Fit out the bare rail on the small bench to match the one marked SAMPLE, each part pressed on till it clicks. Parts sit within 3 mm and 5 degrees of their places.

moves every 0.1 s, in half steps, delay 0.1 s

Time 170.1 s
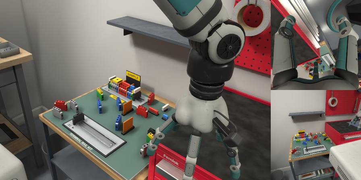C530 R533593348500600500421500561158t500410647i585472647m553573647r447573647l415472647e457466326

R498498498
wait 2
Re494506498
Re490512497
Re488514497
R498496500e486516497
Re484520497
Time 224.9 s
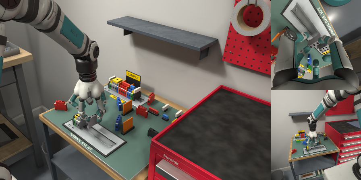C530 R460636441501600499427501568050t500455647i524492648m516522608r484522608l475492648e437516361

R481510509502498500500
hold
hold
hold
hold
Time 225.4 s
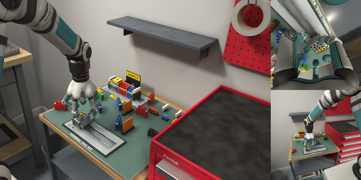C530 R455639444501600500426501567050t500455647i524492648m516522608r484522608l475492648e436517363

hold
hold
R496506502502500502500
R494512504504500504500
R496514502504500502500
R498512498
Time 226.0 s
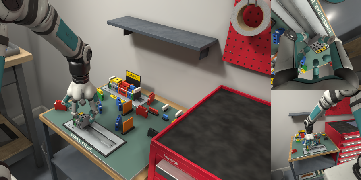C530 R454641445499600501426498567050t500455647i524492648m516522608r484522608l475492648e436517364

R500512498
R500514498
R500518498
R500524496
R500528496l507500498
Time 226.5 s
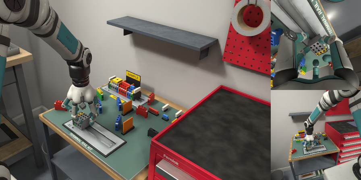C530 R454644445499600502426498567050t500455647i524492647m516522608r484522608l475492647e436518366

R500530496
R500516498
R500500498
R500488498i494500499
R502480496l507500498
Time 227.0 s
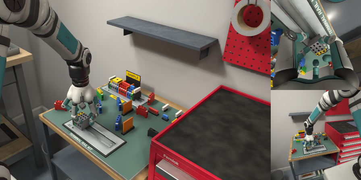C530 R454643445499600502426498567050t500455647i524492647m516522608r484522608l475492647e436518366

R504474494
R507470492
R505480492
R502492496
hold
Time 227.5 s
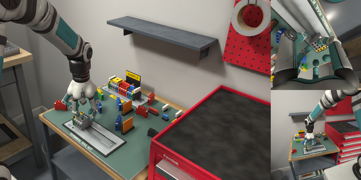C530 R455638444499600502426498567050t500455647i519492645m516522608r484522608l481492645e436516362

hold
hold
Ri504500500l495500500
hold
Ri505500500
Ri505499500l495499500
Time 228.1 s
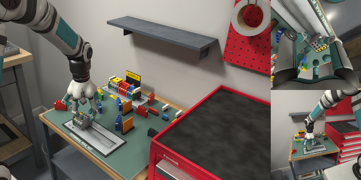C530 R455638444499600502426498567050t500455647i521492645m516522608r484522608l478492645e436516363

Ri506499501l494499501
Ri506498501l494498501
Ri506498501l494498501
Ri506498501l494498501
Ri506498501l494498501
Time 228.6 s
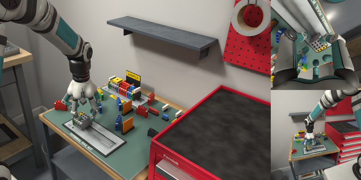C530 R455638444499600502426498567050t500455647i530490646m516522608r484522608l470490646e436516363

hold
hold
R503488510500486500500l499500500
R508480529500470500500
R515484551500450498500
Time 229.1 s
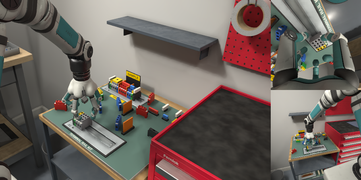C530 R455636447499600502419498559050t500455647i534489647m516522608r484522608l465489647e436517364

R520494567500434498500
R521500578498424498500
R521502582498422498500
R519504575500426498500
R518506565502434500500
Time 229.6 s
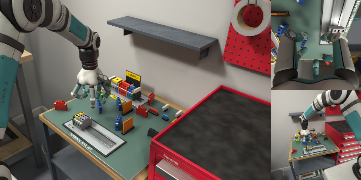C530 R460636466500600500400500503050t500455647i534489647m516522608r484522608l465489647e439525376

R515512547502452500500
R510518531500468500500
R503512512500484498500
hold
R500496498502500500500
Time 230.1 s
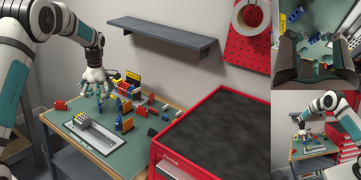C530 R462640476500600499405500470050t500455647i534489647m516522608r484522608l465489647e441534386

hold
hold
hold
R500508496
R502516496
R502522496
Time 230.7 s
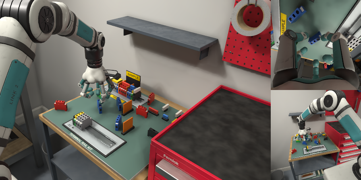C530 R462641476500600500405500470050t500455647i534489647m516522608r484522608l465489647e441534386

R502520496
R500512496
hold
hold
Ri496501501l504501501
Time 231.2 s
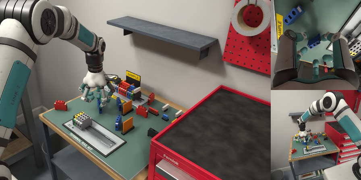C530 R463645475500600500404500470050t500455647i534489647m516522608r484522608l465489647e442535387

hold
Rl504501501
R500498498i496501501l504501501
Ri495502500l505502500
Ri495502500l506502499
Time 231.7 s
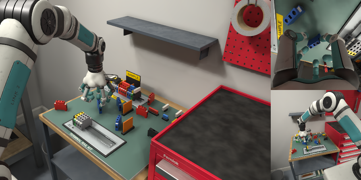C530 R463645476500600500404500470050t500455647i529490648m516522608r484522608l471490648e442535387

Ri494502499l506502499
Ri494502499l506502499
Ri493502498l506502499
Ri492502497l507502498
Ri491502496l509501497
Ri491501496l510501496
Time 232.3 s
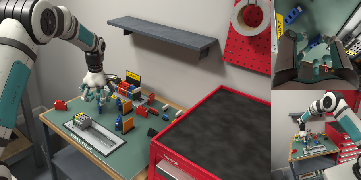C530 R463645476500600500404500470050t500455647i525493648m516522608r484522608l475493648e442535387

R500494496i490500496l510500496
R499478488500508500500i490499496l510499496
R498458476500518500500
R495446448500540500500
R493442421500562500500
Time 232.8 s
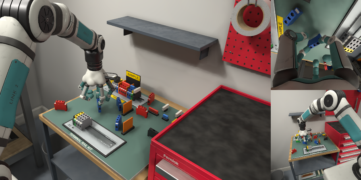C530 R462641473500600500403500476050t500455647i524492648m516522608r484522608l475492648e441532384

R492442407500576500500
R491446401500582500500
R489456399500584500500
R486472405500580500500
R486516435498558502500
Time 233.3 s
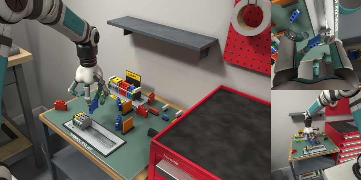C530 R460626448500600501413500549050t500455647i523492647m516522608r484522608l476491648e436514358

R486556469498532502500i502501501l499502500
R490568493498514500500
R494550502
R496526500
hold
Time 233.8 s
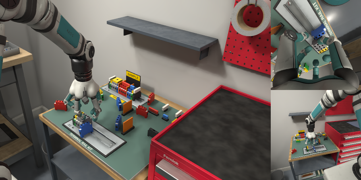C530 R457638442500600500426500567050t500455647i521493646m516522608r484522608l479493646e436516362

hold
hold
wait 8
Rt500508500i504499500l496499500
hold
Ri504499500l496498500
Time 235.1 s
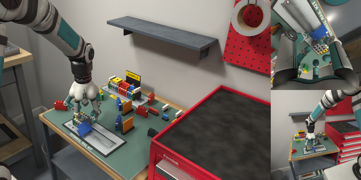C530 R457639442500600500426500567047t500459647i523492647m516522608r484522608l477493646e436516362

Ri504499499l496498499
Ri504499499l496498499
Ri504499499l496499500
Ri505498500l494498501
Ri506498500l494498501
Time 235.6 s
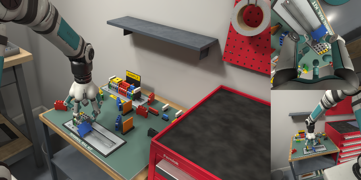C530 R457639442500600500426500567044t500463647i528491646m516522608r484522608l472491645e436516362

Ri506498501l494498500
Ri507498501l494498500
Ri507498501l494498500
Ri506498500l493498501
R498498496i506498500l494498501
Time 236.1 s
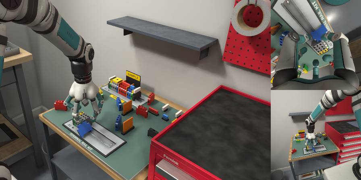C530 R457639442500600500426500567044t500463647i537488646m516522608r484522608l463488646e436516362

R489494485506502498500
R480494475510506495500
R478508472512506495500
R481524479510504497500
R491522487
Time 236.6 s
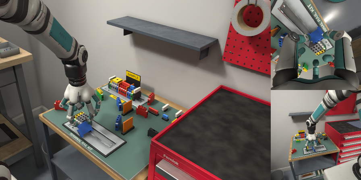C530 R454639438503600506428498569045t500463647i543486647m516522608r484522608l458486647e434514357

hold
hold
hold
hold
R500508498
R500516498
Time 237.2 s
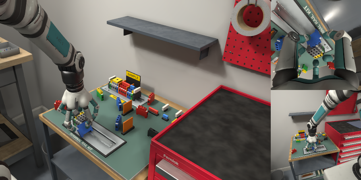C530 R453642437504600508428497570045t500463647i543486647m516522608r484522608l458486647e434513357

R500522498
R500520498
R500512496
hold
hold
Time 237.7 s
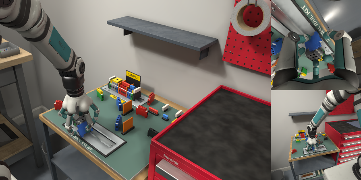C530 R453647437504600508428497570045t500463647i543486647m516522608r484522608l458486647e434515360

R500498498
Ri495502501l505502500
Ri496501501l505502501
Ri496501501l505502501
Ri494502500l506502500
Ri494502500l507502499
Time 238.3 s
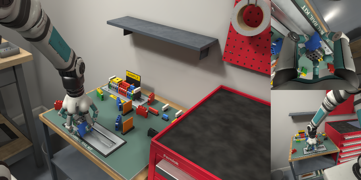C530 R453647437504600508428497570045t500463647i538488648m516522608r484522608l464488648e434515360

Ri494502499l507502499
Ri494502499
Ri493502499l507502499
Rl508502498
Ri492502498l509502497
Ri491501497
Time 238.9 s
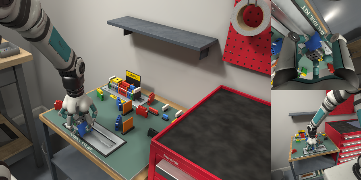C530 R453647437504600508428497570045t500463647i534490648m516522608r484522608l468490648e434515360

Ri490501497l509502497
hold
hold
R502494496
R502488494
R504482494
